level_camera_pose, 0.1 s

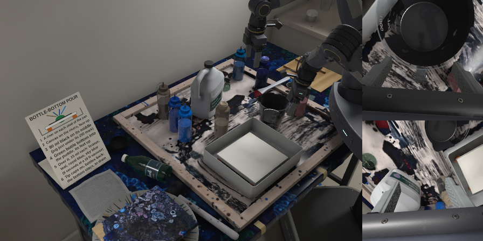R 288 762 1292, 0 100 0, 25 0 -97, 74. L 462 951 1229, -21 98 4, 20 1 98, 100. Base. Camera 1854, 0 64 76, 100 0 0
R572691573500600500525500403074 L616738557479598504520501598100 B500500500

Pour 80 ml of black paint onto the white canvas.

L614743557479598504520500598068
